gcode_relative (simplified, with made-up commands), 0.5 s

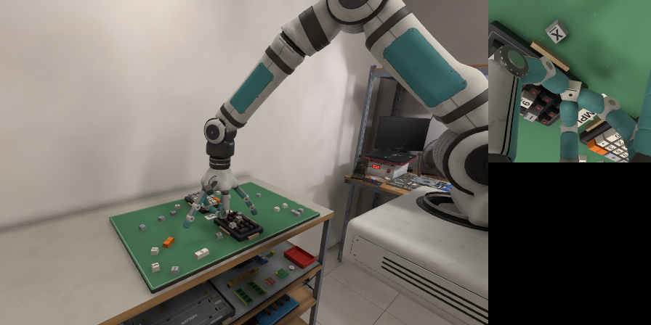R 546 231 61, 1 0 -100, 98 -19 1, 15, tips 0 -15 133, 102 -33 138, 9 12 133, -9 12 133, -102 -33 138. Base. Camera -27 583 415, 76 -58 -27, -60 -80 4

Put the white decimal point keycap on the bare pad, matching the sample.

G91 G1 X-58.0 Y-58.0 Z-7.3 A0.0 B0.1 C48.1 S10.7
